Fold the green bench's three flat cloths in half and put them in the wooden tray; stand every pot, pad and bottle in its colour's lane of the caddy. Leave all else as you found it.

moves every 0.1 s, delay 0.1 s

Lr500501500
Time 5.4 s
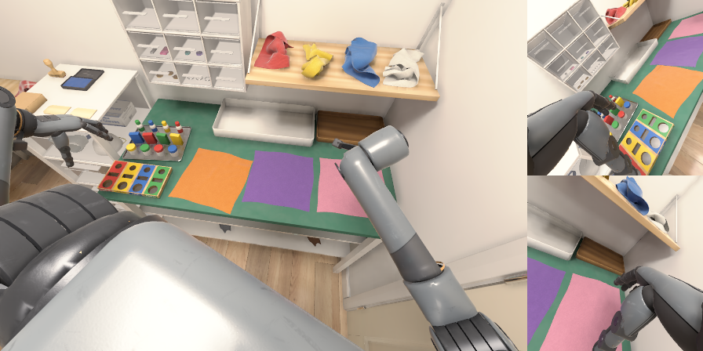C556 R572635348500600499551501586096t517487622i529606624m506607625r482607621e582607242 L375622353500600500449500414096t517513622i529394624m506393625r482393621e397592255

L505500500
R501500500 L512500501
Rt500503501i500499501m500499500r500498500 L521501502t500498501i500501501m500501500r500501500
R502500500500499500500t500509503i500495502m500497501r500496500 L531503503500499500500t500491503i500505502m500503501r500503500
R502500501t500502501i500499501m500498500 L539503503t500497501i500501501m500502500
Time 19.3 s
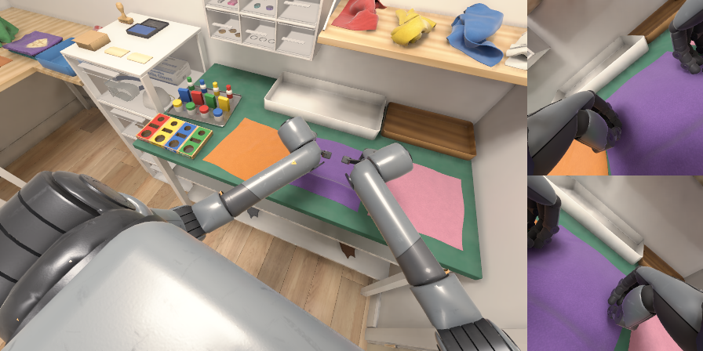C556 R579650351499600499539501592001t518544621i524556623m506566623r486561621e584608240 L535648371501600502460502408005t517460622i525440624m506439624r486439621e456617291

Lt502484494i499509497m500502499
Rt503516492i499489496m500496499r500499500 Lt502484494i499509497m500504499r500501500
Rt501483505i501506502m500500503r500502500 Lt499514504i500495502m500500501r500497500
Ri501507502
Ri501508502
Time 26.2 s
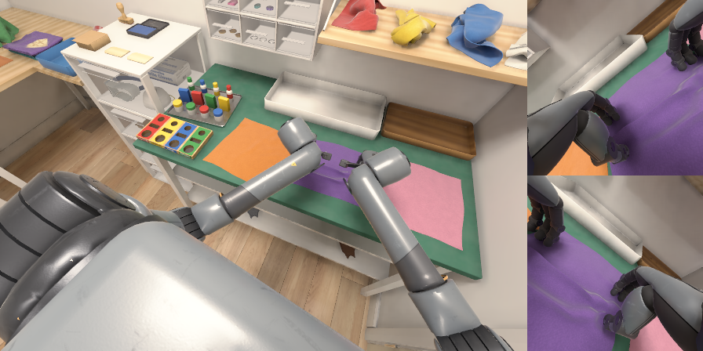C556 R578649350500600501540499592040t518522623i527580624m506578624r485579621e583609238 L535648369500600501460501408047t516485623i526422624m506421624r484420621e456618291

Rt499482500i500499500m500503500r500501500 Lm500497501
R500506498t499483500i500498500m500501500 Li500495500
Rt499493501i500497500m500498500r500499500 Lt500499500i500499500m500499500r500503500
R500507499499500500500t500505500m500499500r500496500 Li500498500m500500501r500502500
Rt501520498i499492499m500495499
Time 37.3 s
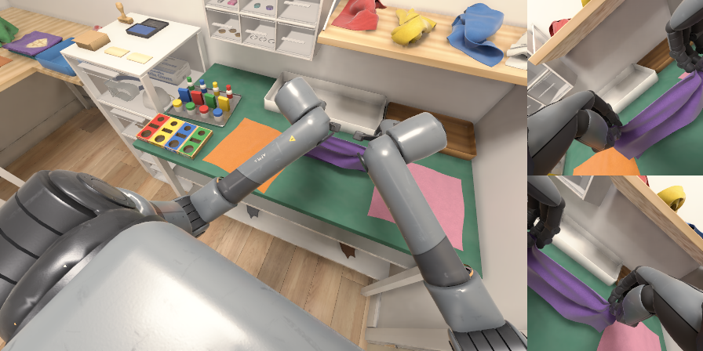C556 R578618349505599511539488591000t517547620i525559624m506558624r487553621e587606240 L535617369505599511456512411000t517454620i524442624m506444624r487447621e458615296

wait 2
Re487507500
Re475513501
Re471513501
Re471511502
L500500500
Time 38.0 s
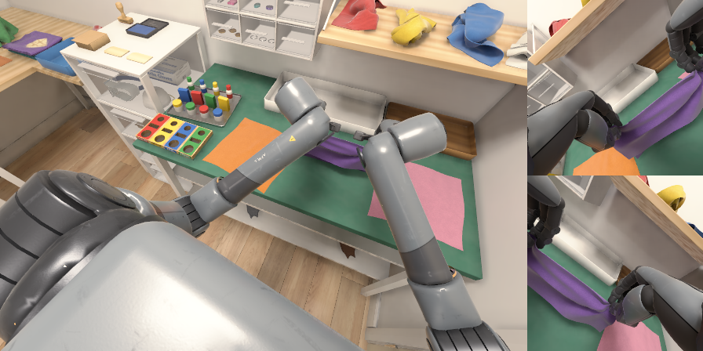C556 R578618349505599511539488591000t517547620i525559624m506558624r487553621e575611241 L535617369505599511456512411000t517454620i524442624m506444624r487447621e458615296

hold
Re496501500
hold
hold
hold
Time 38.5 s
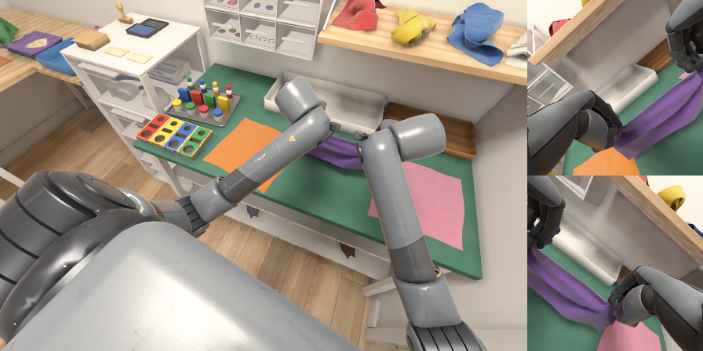C556 R578618349505599511539488591000t517547620i525559624m506558624r487553621e573611241 L535617369505599511456512411000t517454620i524442624m506444624r487447621e458615296

hold
hold
R505499498502501500500e506500496 L504499498501501499500
R511499495503502499500e513500491 L510499495502501498500
R518499492504502498500e518500486 L517499491504502497500
R524499490505502497500e516501482 L523499488505504497500
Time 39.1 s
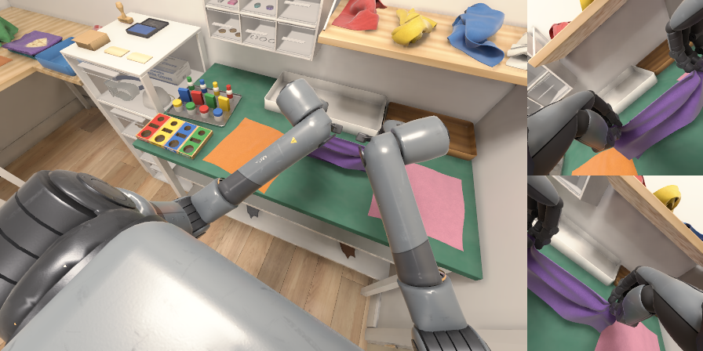C556 R581618348507599514541485590000t517547620i525559624m506558624r487553621e578611237 L538616368507599513455515412000t517454620i524442624m506444624r487447621e459616295

R528498488506503497500e507505480 L527498487506504496500
R531498487506503497500e501507479 L530498486506504495500
R531498487507503496500e503506479 L530498485506505495500
R531499487507503496500 L531498485507505495500
R532499486507503496500 L531498485507504495500e505499502
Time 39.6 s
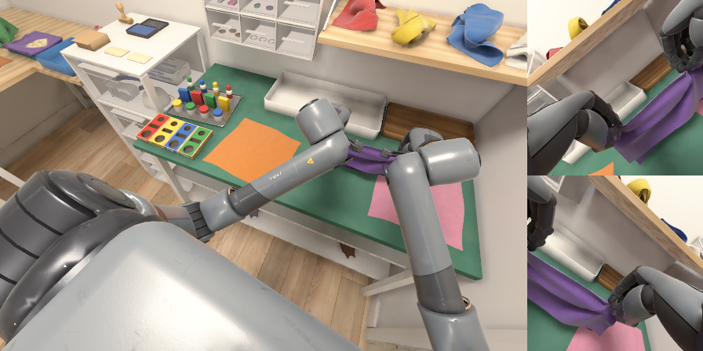C556 R597617342514596525544471585000t516546621i525559624m506558624r487553621e581614226 L554616361516596524450528418000t517454620i524442624m506444624r487447621e463617292

R532499487507503496500 L531498485506505495500e501495511
R531498487507503496500 L530499486506505496500e503496509
R531499487506504496500 L530498486506505495500e508498502
R531499487506504496500 L531498485506505495500e509498503
R531499487507503496500 L530498485507504495500e507494511
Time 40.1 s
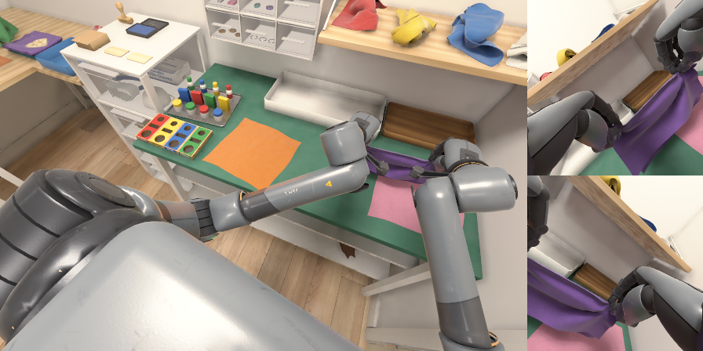C556 R615616335522591536546458578000t516546621i525558624m506558624r487553621e584615215 L571615354526591533446542427000t517454620i524442624m506444624r487447621e466615296

R529499488507503497500t505526485 L528499486506504495500e507495509
R525499490506503497500 L525499488505504496500e509497503
R520499492504502497500 L519498491504503497500e507497503
R514500494503501498500 L513499494503503498500e503496506
R506500497 L506500498e501498505
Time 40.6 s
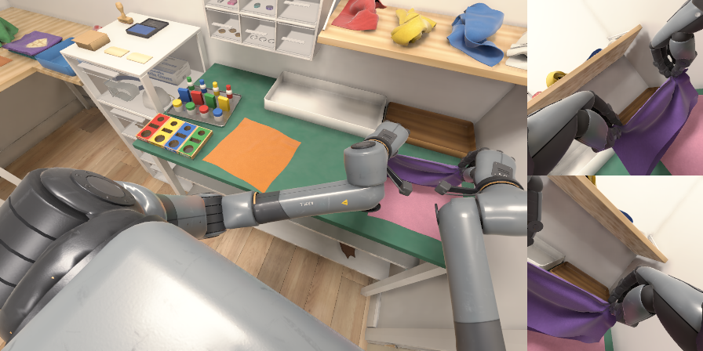C556 R629616330529585544547447571000t516546621i525558624m506558624r487553621e584615209 L585614348534585540444552435000t517454620i524442624m506444624r487447621e470612299

L501500500e500499502
hold
hold
hold
hold
hold
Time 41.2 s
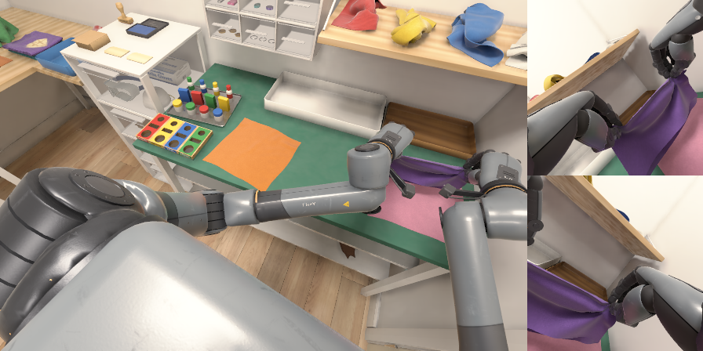C556 R629616330529585545547447571000t516546621i525558624m506558624r487553621e584615209 L586614347535585540444553436000t517454620i524442624m506444624r487447621e470612300

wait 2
Re490505506
Re480508511
R500499500e477508512
Re480506511
hold
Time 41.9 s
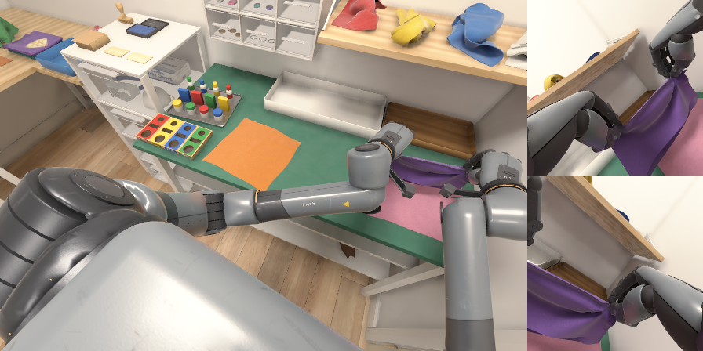C556 R629615330529585545547447571000t516546621i525558624m506558624r487553621e576619213 L586614347535585540444553436000t517454620i524442624m506444624r487447621e470612300

hold
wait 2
R500500500
hold
B501500500
B503500500
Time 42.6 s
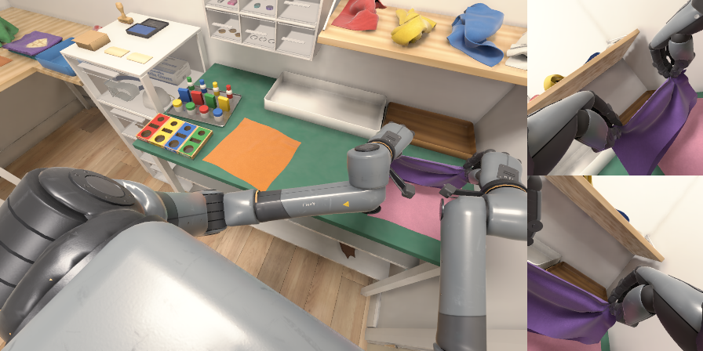C556 R629615330529585545547447571000t516546621i525558624m506558624r487553621e575619213 L586614347535585540444553436000t517454620i524442624m506444624r487447621e470612300

B505500500
B507500499
B509500499
B511500499
B512500499
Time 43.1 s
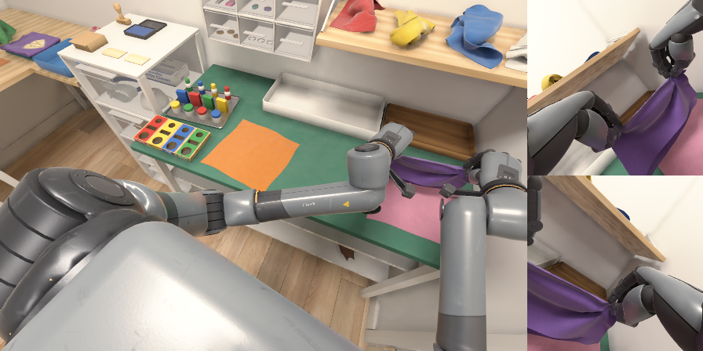C556 R629615330529585545547447571000t516546621i525558624m506558624r487553621e575619214 L586614347535585540444553436000t517454620i524442624m506444624r487447621e470612300

B513500499
B514500498
B515500498
B516500498
B516500499
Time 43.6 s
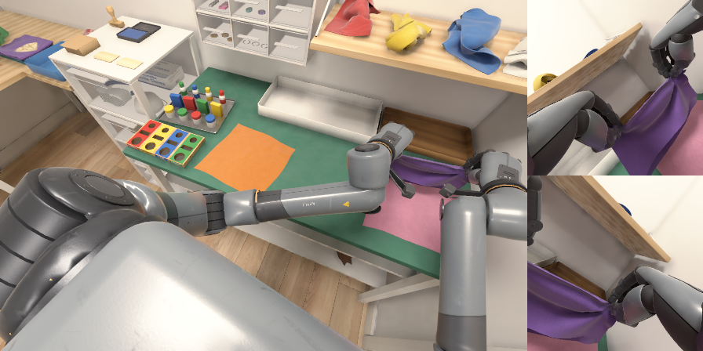C556 R629615330529585545547447571000t516546621i525558624m506558624r487553621e576619214 L586614347535585540444553436000t517454620i524442624m506444624r487447621e470612301

B515500499
B515500499
B515500498
B514500498
B512500499
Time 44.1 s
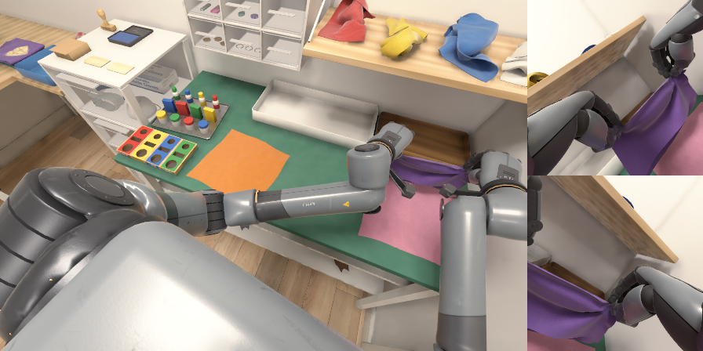C556 R629615330529585545547447571000t516546621i525558624m506558624r487553621e575619214 L586614347535585540444553436000t517454620i524442624m506444624r487447621e470612300

B511500499
B509500499
B507500499
B506500500
hold
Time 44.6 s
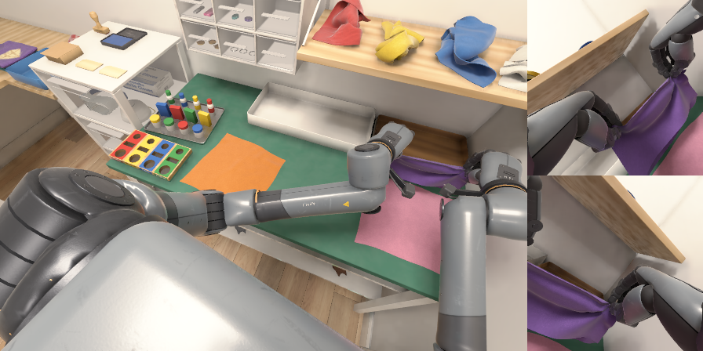C556 R629616330529585545547447571000t516546621i525558624m506558624r487553621e575619213 L586614347535585540444553436000t517454620i524442624m506444624r487447621e470612300

hold
B501500500
hold
B502500500
B503500500
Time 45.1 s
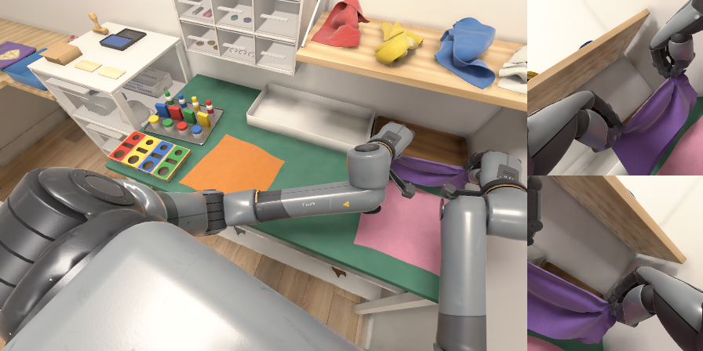C556 R629615330529585545547447571000t516546621i525558624m506558624r487553621e575619213 L586614347535585540444553436000t517454620i524442624m506444624r487447621e470612300

B504500500
B505500499
B506500499
B507500499
B507500499
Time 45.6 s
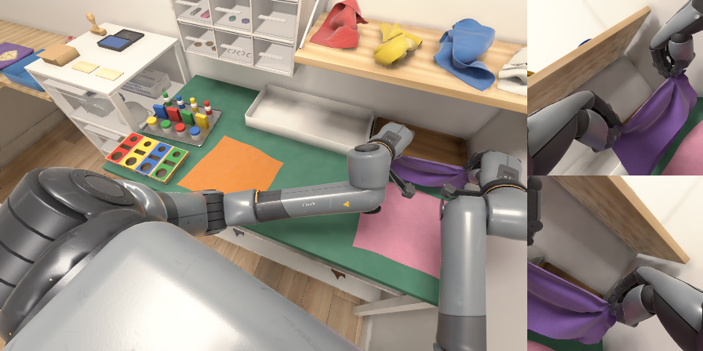C556 R629615330529585545547447571000t516546621i525558624m506558624r487553621e575619214 L586614347535585540444553436000t517454620i524442624m506444624r487447621e470612300

B508500499
B508500499
B509500499
B509500499
B510500499
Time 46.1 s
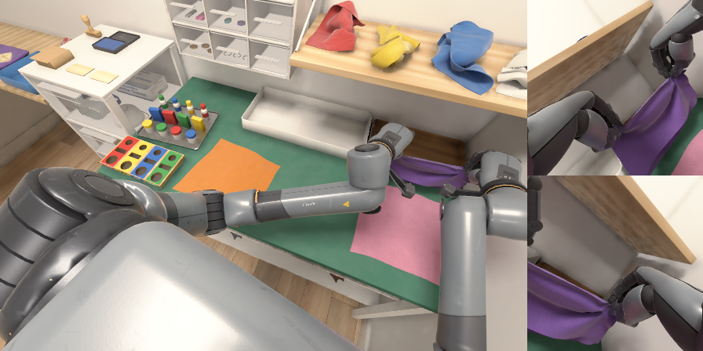C556 R629615330529585545547447571000t516546621i525558624m506558624r487553621e575619214 L586614347535585540444553436000t517454620i524442624m506444624r487447621e470612300

B510500500
B511500500
B511500499
B510500499
B510500499
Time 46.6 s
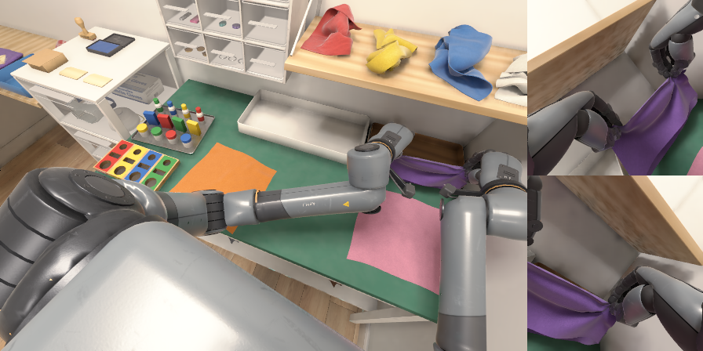C556 R629616330529585545547447571000t516546621i525558624m506558624r487553621e575619214 L586614347535585540444553436000t517454620i524442624m506444624r487447621e470612300

B511500499
B511500499
B510500499
B509500499
B509500499
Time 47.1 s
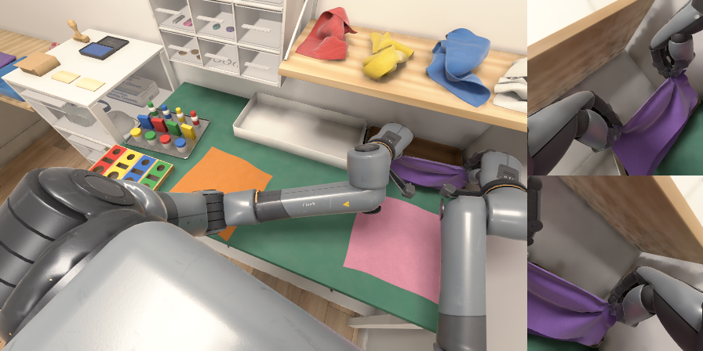C556 R629616330529585545547447571000t516546621i525558624m506558624r487553621e575619213 L586614347535585540444553436000t517454620i524442624m506444624r487447621e470612300

B509500499
B509500499
B508500499
B507500499
B506500500
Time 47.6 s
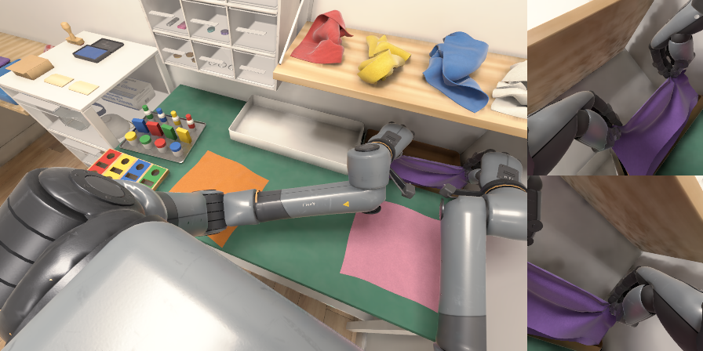C556 R629616330529585545547447571000t516546621i525558624m506558624r487553621e575619213 L586614347535585540444553436000t517454620i524442624m506444624r487447621e470612300

B506500500
B505500500
B504500500
B503500500
hold
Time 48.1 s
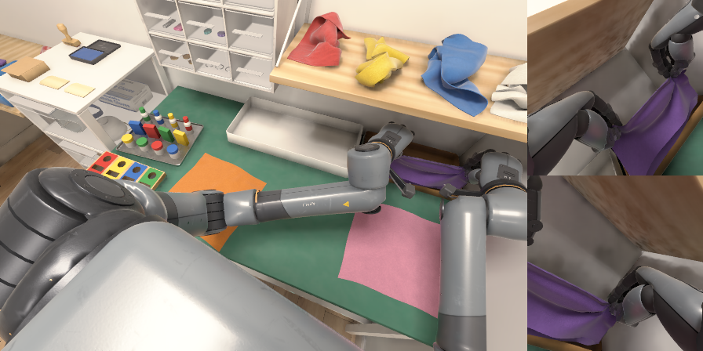C556 R629616330529585545547447571000t516546621i525558624m506558624r487553621e575619213 L586614347535585540444553436000t517454620i524442624m506444624r487447621e470612300

hold
hold
hold
hold
R500500500 L500500500
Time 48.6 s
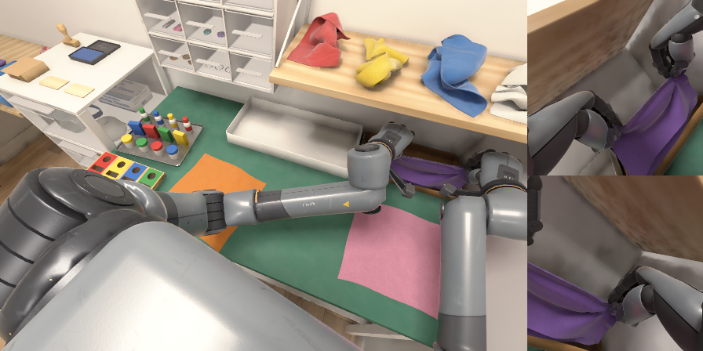C556 R629615330529585545547447571000t516546621i525558624m506558624r487553621e575619213 L586614347535585540444553436000t517454620i524442624m506444624r487447621e470612300

hold
hold
hold
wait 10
R502500502 L501500502
R503500505 L503500505
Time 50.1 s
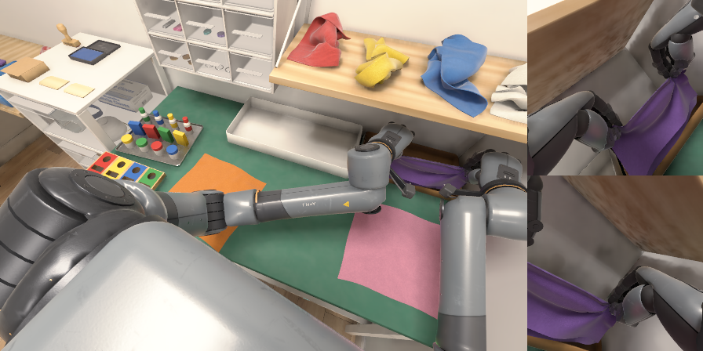C556 R630615330529585545547447571000t516546621i525558624m506558624r487553621e575619214 L586614348535585540444553436000t517454620i524442624m506444624r487447621e470612300

R506501508 L506501508
R508502510 L507502510
R509503511 L507503511e504493510
R508504512 L507505511e503492512
R506505512 L506505512e503493511
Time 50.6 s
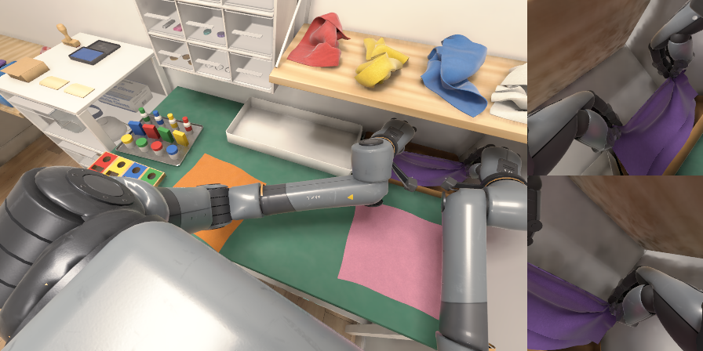C556 R633617336529585545547447571000t516546621i525558624m506558624r487553621e577617219 L590615353535585540444553436000t517454620i524442624m506444624r487447621e473609304

R506506511499500500500 L505506511e503493509
R505508511 L505507510e503495506
R505509511 L504509510
R505511510 L504512510499500501500
R504512509499501501500 L504513510
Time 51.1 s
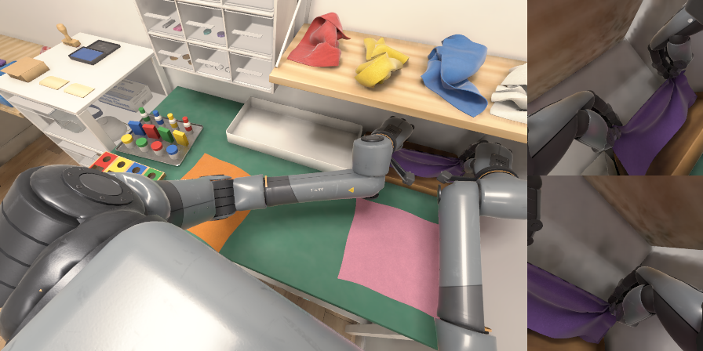C556 R636622342529585544547448571000t516546621i525558624m506558624r487553621e579616224 L593620359534585539444552436000t517454620i524442624m506444624r487447621e475607307

R504513509 L504513509
R504514509499500500500 L504513509499500500500
R504513509e506496505 L504513509
R504513510499500501500e508495505 L503513510499500501500e503493508
R505512510e508495507 L503513510e502490513
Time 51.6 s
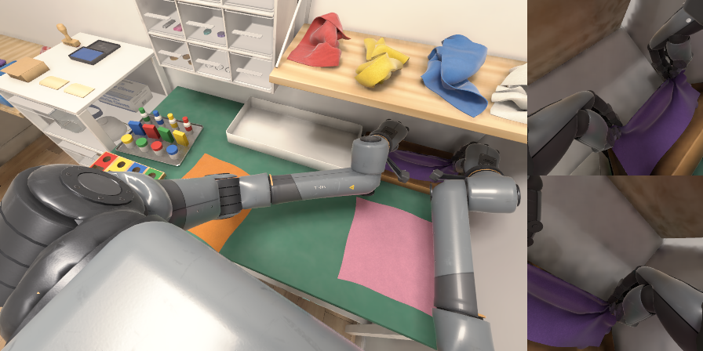C556 R638629347528586542548450572000t516546621i525558624m506558624r487553621e580614229 L595628364533586538443551435000t517454620i524443624m506444624r487447621e478605308

R504511510e505495508 L504512511e504492509
R504511510 L504511510499501501500
R505510511499500500500 L504510510
R505510510 L504510510
R504510511500500501500 L504510511
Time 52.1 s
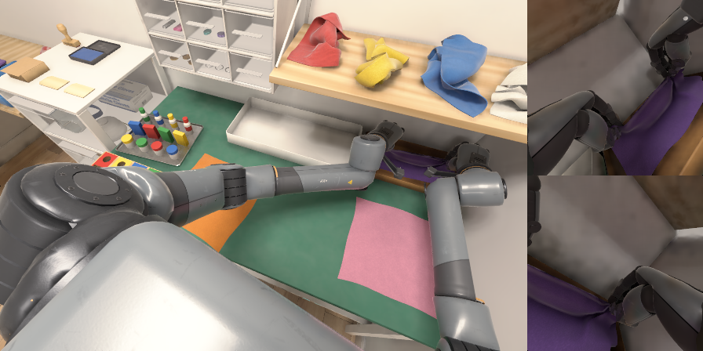C556 R641635353528587541548451573000t516546621i525558624m506558624r487553621e582611234 L597634370533587537442549435000t517454620i524442624m506444624r487447621e481602310

R504511511500500501500e505493511 L504510511499500500500
R505510511e509491510 L504510511
R506510511499500500500e506491512 L505510511500500501500
R505510511e502492514 L504510511
R504509511e502492514 L504509511499500500500
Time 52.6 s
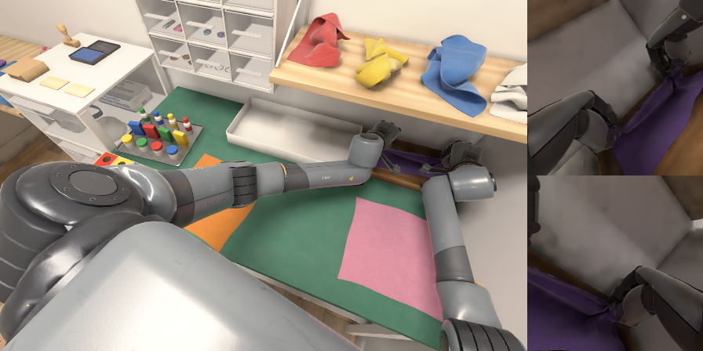C556 R643642359527588540548452573000t516546621i525558624m506558624r487553621e584607241 L600640376532588536441548435000t517454620i524442624m506444624r487447621e487599310

R504507510e503492512 L503508510
R503505507500500501500e503493509 L503505507
R502504504e503495505 L502504504
hold
L499500501
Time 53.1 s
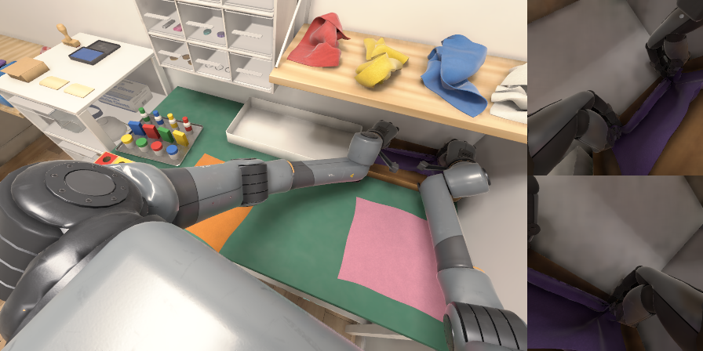C556 R645644363526588540549453573000t516546621i525558624m506558624r487553621e585604245 L601643380532588535442547434000t517454620i524443624m506444624r487447621e492596310

L499500500500500501500
hold
L500499500
hold
R500500500
R501501501499500500500 L500501500500499500500
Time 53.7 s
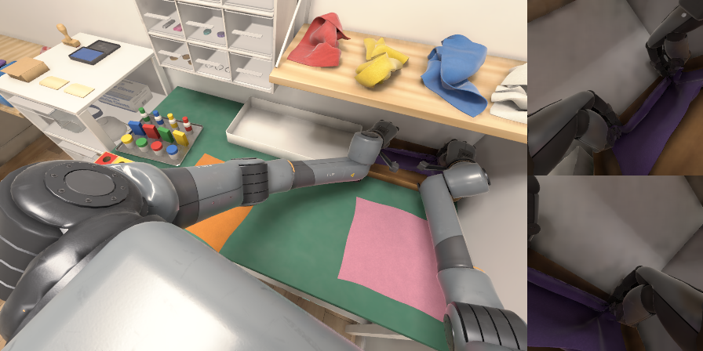C556 R645644363526588540549453573000t516546621i525558624m506558624r487553621e585604245 L601643380531588535441547434000t517454620i524442624m506444624r487447621e492596310

R501502501 L500502501500498500500
R501503501499500500500 L501503502499498500500
R501504502 L501505502499497500500
R501503502499500500500 L501504502499497500500
R501503501 L500502501
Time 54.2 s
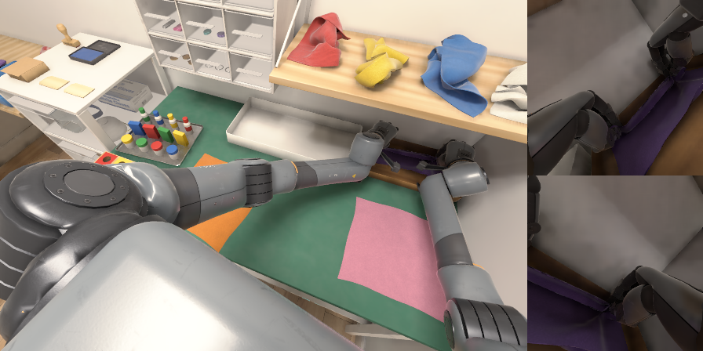C556 R645646364526589538549454574000t516546621i525558624m506558624r487553621e585602247 L601644381529589535444546431000t517454620i524442624m506444624r487447621e495595309

L500501501500499501500
hold
hold
hold
Rt505523487i499482493m500491496r500501500 Lt505476487i499518492m500508496r500499500
R501499501499501501500t502509495i499492496m500498498r499506500 L500500501500499500500t502491496i499508497m500501499r499494500
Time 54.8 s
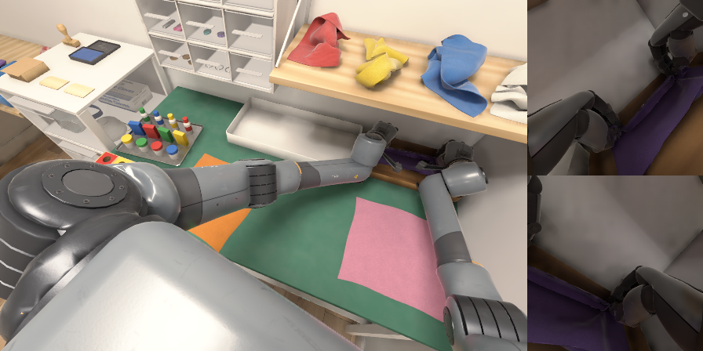C556 R645646364526589538549454575000t516546621i525558624m506558624r487553621e585602248 L602645381528589536445545430000t517454620i524442624m506444624r487447621e496595308

Rt501489502i500504500m500506500r499511500 Lt501511502i500496500m500493501r499492499
R501499502t500481503i501509501m500509501r499509499 L500499501t500519503i501491500m500489501r499488500
Rt501479503i501510501m500509501r499509500 L500499501499499500500t500521503i501490501m500489501r499491500
R500499502t500487502i501506501m500505501 Lt500513502m500495501r499494500
R500499501t500496501m500501500 L501499500t500504500i500498500m500499500r500497500
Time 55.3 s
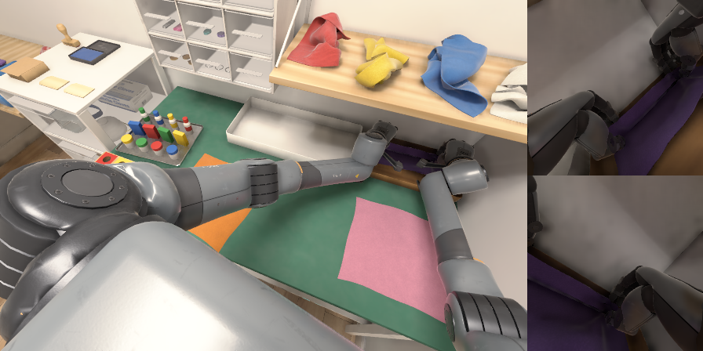C556 R646646365525590537550456574024t517527623i525567625m506568625r486567621e585601249 L602644382528589535446545429023t517472623i525433625m506432625r486434621e497594308

R500499501500500501500r500501500 L501500500500499501500t500502501
R500499501i500499500 L501500501t500502501
R501499502
R500499501499500500500 L500500501t500502500
hold
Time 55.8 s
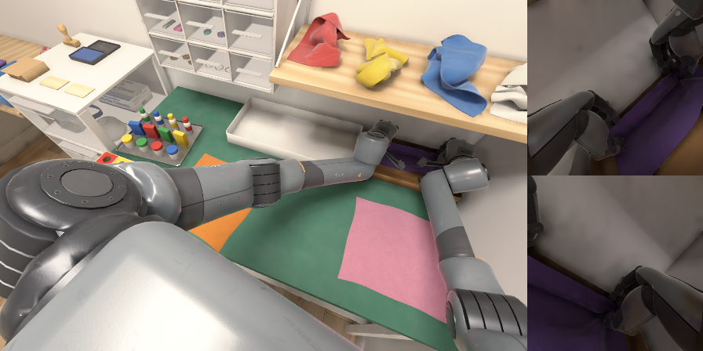C556 R646646365524590536550456575024t517526624i525567625m506567625r486567621e586600250 L602644382526590535446544428024t517473624i525433624m506433625r486433621e498594308

R500500500
hold
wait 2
R499497499 L500497499
R499492498501500500500t500499500i500501500m500501500r500501500 L499492498t499502500i500499500m500499500r500499500
R498487496 L498486497t500501500
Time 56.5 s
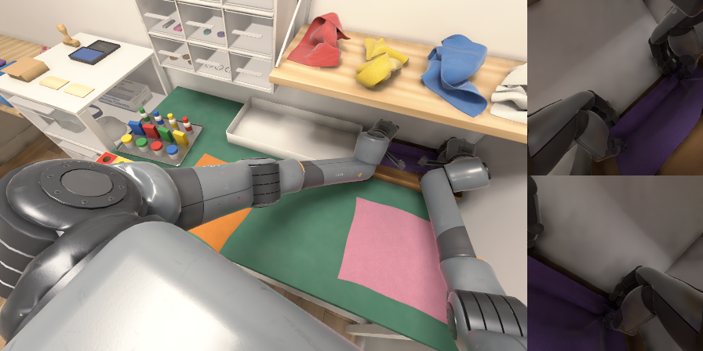C556 R645644365524590536550456575024t517526624i525567625m506567625r486568621e586601248 L602643382526590535446544428026t517475623i525433624m506433625r486432621e497594308

R496483494i500502500r500501500 L497482495499499500500t500501500i500498500m500498500r500498500
R495481492500499500500t500498500i500502500m500502500r500502500 L496481492
R495481490m500501500r500501500 L496481490t500502500i500497500m500497500r500497500
R494482488500499500500t500497500i500502500m500503500r500503500 L494482489500500501500
R493483487499499500500t500499500i500501500m500501500r500501500 L493481488t500503500i500498500m500497500r500498500e486502508
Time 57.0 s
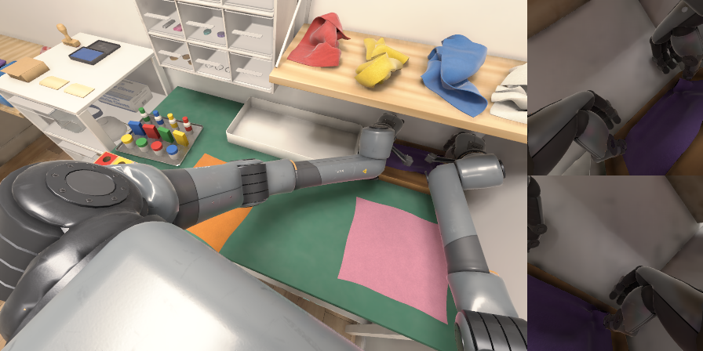C556 R643634360524590537549456575029t517524624i526570625m506570625r485570621e589604241 L599633377526590535447543427031t517477623i526429624m506429625r485429621e490598310

R492484485499499501500t500497500i500503500m500503500r500503500 L492483485499499501500t500503500i500498500r500498500e484499512
R492485483499499501500t500499500i500501500m500501500r500501500 L491485484t500503500i500498500m500498500r500498500e484499511
R492487483499498501500t500496500i500504500m500504500r500503500 L491487483499500501500t500503500i500497500m500498500r500497500e486502507
R493489484498498501500t500499500i500501500m500501500r500501500 L491488484499500501500m500497500
R494492487t500497500i500503500m500503500r500503500 L493492487499499501500i500498500m500498500r500498500
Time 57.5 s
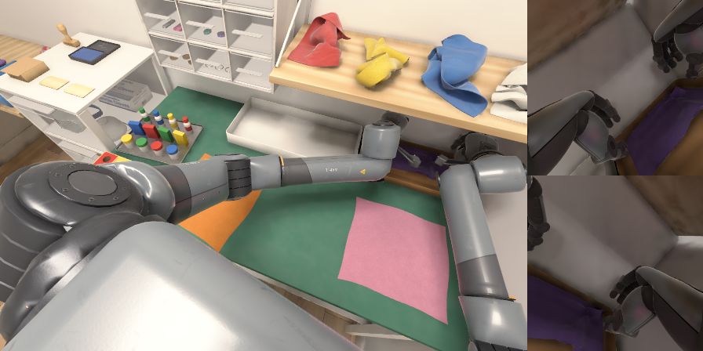C556 R639626351522591536548458577036t517520624i526573625m506574625r485573621e591607231 L595624369524591534447542426038t517481623i526426624m506426625r485426621e482598314

R496495491 L495495492499499501500
R498498495 L498498496
hold
L500500500
hold
B499500500
